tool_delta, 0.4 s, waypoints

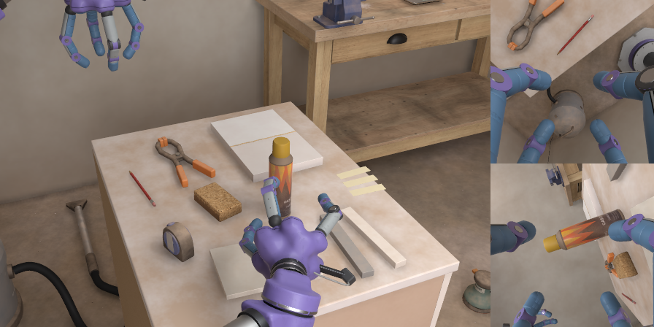R 77 676 873, 8 10 99, -90 44 3, 119, tips 0 -70 179, 69 0 179, 0 69 179, -69 0 179. L -310 467 1172, 0 100 0, 48 0 -88, 75, tips 0 47 179, 47 0 179, 0 -47 179, -47 0 179. Camera 1637, -1 54 84, 100 1 0

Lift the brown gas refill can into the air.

R497527600507504464501t500500500i500500500m500500500r500500500 L500500500500500500501t500500500i500500500m500500500r500500500
